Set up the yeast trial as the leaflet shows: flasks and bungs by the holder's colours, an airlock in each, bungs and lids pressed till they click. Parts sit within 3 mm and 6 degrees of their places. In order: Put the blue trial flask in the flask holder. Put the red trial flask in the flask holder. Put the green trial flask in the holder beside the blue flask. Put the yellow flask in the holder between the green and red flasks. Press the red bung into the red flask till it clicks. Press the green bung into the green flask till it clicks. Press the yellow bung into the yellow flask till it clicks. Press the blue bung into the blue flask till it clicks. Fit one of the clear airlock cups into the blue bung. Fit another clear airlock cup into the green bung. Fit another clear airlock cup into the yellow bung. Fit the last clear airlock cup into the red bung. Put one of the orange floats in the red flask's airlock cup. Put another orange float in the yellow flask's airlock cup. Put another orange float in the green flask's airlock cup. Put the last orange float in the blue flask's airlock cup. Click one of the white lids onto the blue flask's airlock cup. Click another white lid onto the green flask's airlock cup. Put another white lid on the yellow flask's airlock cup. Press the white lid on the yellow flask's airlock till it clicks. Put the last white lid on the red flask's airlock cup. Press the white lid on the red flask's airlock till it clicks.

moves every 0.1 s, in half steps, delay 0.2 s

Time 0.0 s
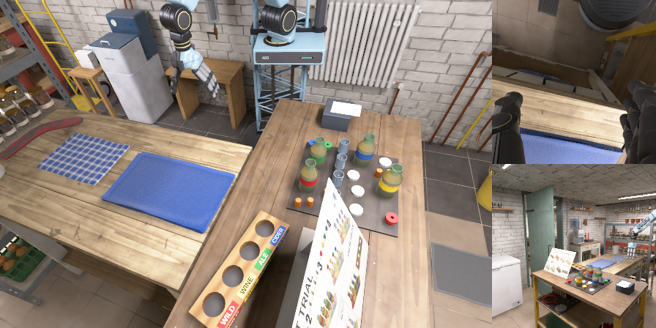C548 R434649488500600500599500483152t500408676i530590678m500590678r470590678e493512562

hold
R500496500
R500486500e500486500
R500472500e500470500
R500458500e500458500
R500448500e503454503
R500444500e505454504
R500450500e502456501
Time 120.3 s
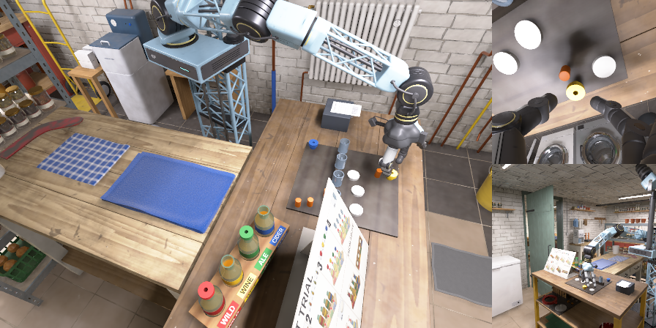C548 R610673393510599489575500566050t500462676i530624657m500536678r470625657e503568447

R504516498
R502522501
R500524503
R497522503
R496520505
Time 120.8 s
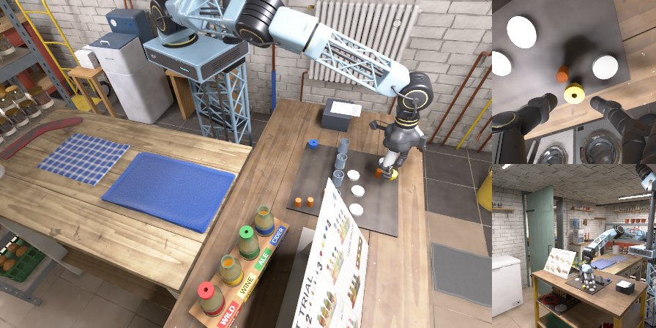C548 R611678393509599489575500566050t500462676i530624657m500536678r470625657e504572448

R496516505
R496508505
hold
hold
Rt500501500m500498500
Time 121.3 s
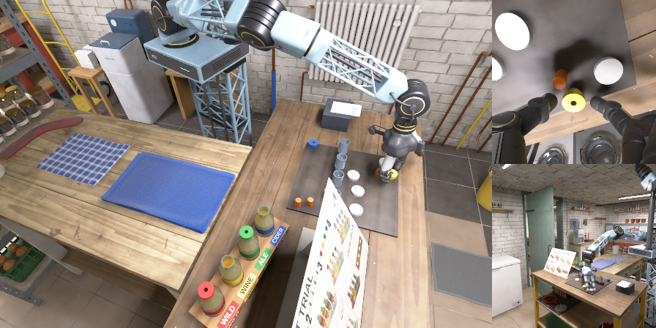C548 R611682393510599489575500566050t500462676i530624657m500536678r470625657e504573448

Rt500505500m500494500
Rt500508500m500491500
Rt500511500m500489500
Rt500512500m500489500
Rt500506498i500498501m500490497r500498502
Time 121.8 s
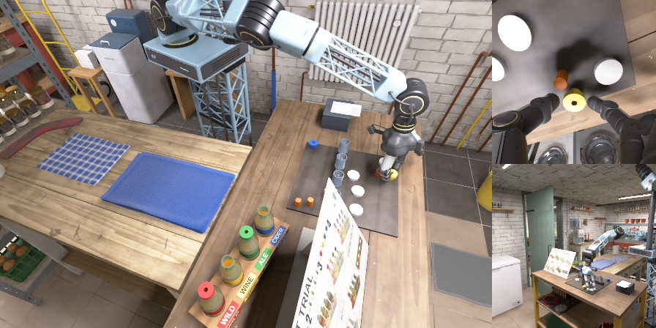C548 R611681393510599489575500566036t500469676i530624657m500528678r470625657e505574448

Rt500514495i500493506m500477491r500494505
Rt500522490i500493506m500464482r500493506
Rt500525490i500492506m500462481r500493506
Rt500525490i500492506r500492506
Ri500492506m500462482r500492506
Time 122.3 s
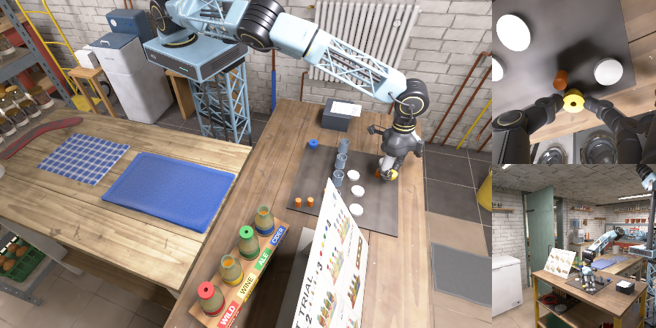C548 R611682393510599489575500566027t500473675i530617663m500523677r470619662e505576448

Ri500492505r500492506
Ri500492505r500492505
Ri500492505
Ri500492505r500497502
R500500500i500492504r500495502
